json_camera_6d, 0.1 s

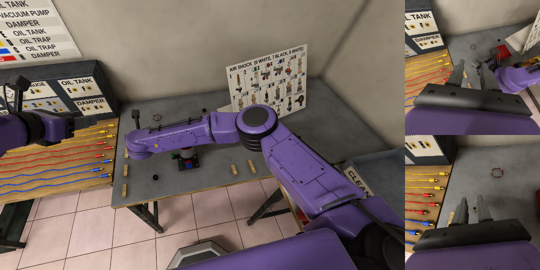R -255 -6 724, -34 -16 93, 90 -35 27, 23. L -325 -46 488, 23 -23 94, 95 24 -18, 39. Base. Camera 651, 0 -60 -80
{"right": {"position": [-0.255, -0.006, 0.724], "rotation": [-0.284, -0.922, -0.262, 0.897, -0.352, 0.266], "gripper": 0.023}, "left": {"position": [-0.325, -0.046, 0.488], "rotation": [0.182, -0.943, -0.279, 0.955, 0.237, -0.179], "gripper": 0.039}, "base": [0.000, 0.000, 0.000]}

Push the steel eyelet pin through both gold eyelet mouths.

{"right": {"position": [-0.255, 0.003, 0.737], "rotation": [-0.283, -0.922, -0.264, 0.897, -0.352, 0.268], "gripper": 0.023}, "left": {"position": [-0.325, -0.046, 0.488], "rotation": [0.182, -0.943, -0.279, 0.955, 0.237, -0.179], "gripper": 0.039}, "base": [0.000, 0.000, 0.000]}
